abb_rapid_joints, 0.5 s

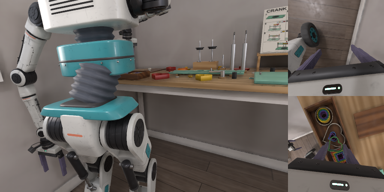R joints 100 -4 -104 63 -79 70 21, 542 96 927, 15 15 -98, 69 -72 0, 60. L joints -6 40 -77 49 12 -9 69, 41 401 361, 0 0 -100, 0 100 0, 128. Torso joints 344. Base. Camera -530 -382 988, 91 32 -26, 31 -95 -7
T_ROB_R: MoveAbsJ [99.7,-3.6,-103.5,62.6,-79.2,70.4,21.1], vmax, fine, tool0;
T_ROB_R: g_MoveTo 60.2;
T_ROB_L: MoveAbsJ [-6.2,39.9,-77.5,49.2,11.9,-9.1,68.8], vmax, fine, tool0;
T_ROB_L: g_MoveTo 128.0;
Set_torso [343.7];
Set_base [0.0,0.0,0.0];

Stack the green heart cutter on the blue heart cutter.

T_ROB_R: MoveAbsJ [96.9,-14.1,-106.1,49.5,-80.7,70.2,34.1], vmax, fine, tool0;
T_ROB_R: g_MoveTo 55.5;
T_ROB_L: MoveAbsJ [-6.3,39.9,-77.4,49.1,11.8,-9.0,68.8], vmax, fine, tool0;
Set_base [0.2,0.1,0.0];
